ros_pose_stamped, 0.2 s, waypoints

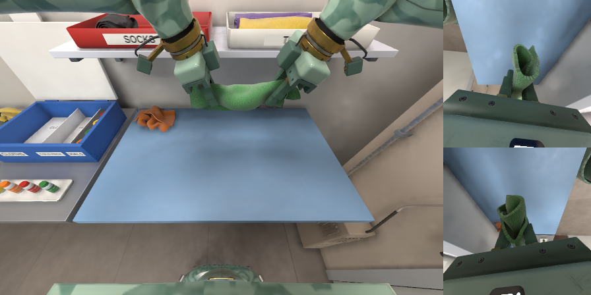R 501 -120 1107, 21 38 -90, -97 0 -23, 23. L 496 19 1107, 20 -33 -92, 98 0 21, 18. Base. Head 0 50. Camera 169 0 1306, 64 0 -77, 0 -100 0
right_pose: {position: {x: 0.5010, y: -0.1202, z: 1.1072}, orientation: {x: -0.705, y: 0.674, z: 0.054, w: 0.215}}
right_gripper: {position: 0.0227}
left_pose: {position: {x: 0.4959, y: 0.0190, z: 1.1067}, orientation: {x: 0.704, y: 0.681, z: -0.044, w: 0.195}}
left_gripper: {position: 0.0181}
base: {forward: 0.0000, left: 0.0000, turn_left: 0.000}
head: {pan: -0.001, tilt: 0.873}

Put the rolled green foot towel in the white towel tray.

right_pose: {position: {x: 0.5017, y: -0.1204, z: 1.1287}, orientation: {x: -0.705, y: 0.674, z: 0.054, w: 0.215}}
right_gripper: {position: 0.0209}
left_pose: {position: {x: 0.4967, y: 0.0190, z: 1.1284}, orientation: {x: 0.704, y: 0.681, z: -0.044, w: 0.196}}
left_gripper: {position: 0.0160}
base: {forward: 0.0001, left: 0.0000, turn_left: 0.000}
